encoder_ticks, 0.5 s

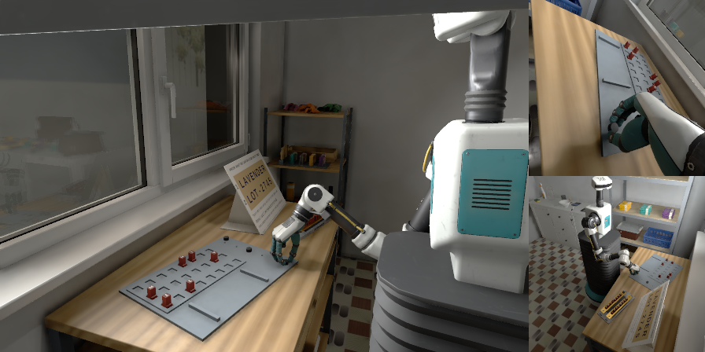R joints 15 3 114 29 -97 -37, 463 -161 24, -1 0 -100, 66 75 0, 14, tips 15 31 124, 24 60 125, 6 60 125, -10 40 63, -22 40 57. Torso joints 287. Base. Camera 134 749 544, 40 -88 -25, -91 -41 2
2222,2077,3344,2382,945,1623,14,15,31,124,24,60,125,6,60,125,-10,40,63,-22,40,57,287,0,0,2048

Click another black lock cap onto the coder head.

2259,2135,3399,2447,880,1692,0,15,34,123,24,59,124,6,58,125,-10,41,61,-21,40,55,287,0,0,2048
